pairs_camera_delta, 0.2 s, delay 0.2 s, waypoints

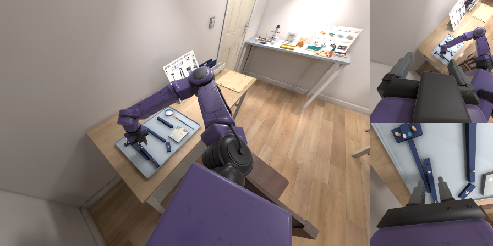R -236 120 673, 0 67 75, 70 -53 47, 34. L -323 -138 -63, -7 -13 99, 97 24 10, 94. Base. Head -60 48. Camera 650, 0 -66 -75

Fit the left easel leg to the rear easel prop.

R: position x=-3 y=+19 z=+22 rotation rx=+0.1 ry=-0.2 rz=-0.3 | L: position x=+0 y=+0 z=+0 | base forward=+0 left=+0 turn_left=+0.0 | head pan=+0.6 tilt=-0.1
